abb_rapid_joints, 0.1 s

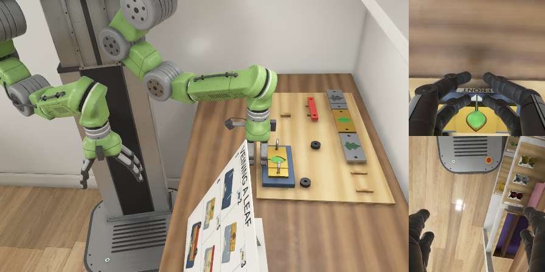R joints -45 -41 89 65 118 150 73, 316 38 91, 0 0 -100, 0 100 0, 126, tips 18 -74 147, 18 74 147, -18 74 147, -18 -74 147. L joints 53 -46 84 70 52 -138 -15, 266 448 45, 0 0 -100, -97 23 0, 15, tips 18 16 146, 18 -16 147, -18 -16 146, -18 16 146. Torso joints 639. Base. Camera 1057 242 755, -79 6 -61, 12 99 -7
T_ROB_R: MoveAbsJ [-45.0,-41.2,89.4,65.5,117.9,150.4,72.8], vmax, fine, tool0;
T_ROB_R: g_MoveTo 126.1;
T_ROB_R: Set_thumb [18.4,-73.8,146.7];
T_ROB_R: Set_index [18.4,73.6,146.7];
T_ROB_R: Set_middle [-18.4,73.6,146.7];
T_ROB_R: Set_ring [-18.4,-73.6,146.7];
T_ROB_L: MoveAbsJ [53.5,-46.3,83.7,70.5,52.3,-137.6,-14.8], vmax, fine, tool0;
T_ROB_L: g_MoveTo 15.3;
T_ROB_L: Set_thumb [18.4,15.6,146.2];
T_ROB_L: Set_index [18.4,-15.7,146.8];
T_ROB_L: Set_middle [-18.4,-15.9,146.5];
T_ROB_L: Set_ring [-18.4,16.1,146.2];
Set_torso [639.4];
Set_base [0.0,0.0,0.0];

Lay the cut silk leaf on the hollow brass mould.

T_ROB_R: MoveAbsJ [-45.0,-41.3,89.6,65.4,117.8,150.5,72.8], vmax, fine, tool0;
T_ROB_L: MoveAbsJ [53.5,-46.4,84.2,70.3,52.8,-138.3,-14.3], vmax, fine, tool0;
T_ROB_L: g_MoveTo 15.5;
T_ROB_L: Set_thumb [18.4,15.7,146.1];
T_ROB_L: Set_index [18.4,-16.0,146.9];
T_ROB_L: Set_middle [-18.4,-16.0,146.4];
T_ROB_L: Set_ring [-18.4,15.4,146.5];
Set_base [-0.1,0.1,0.0];
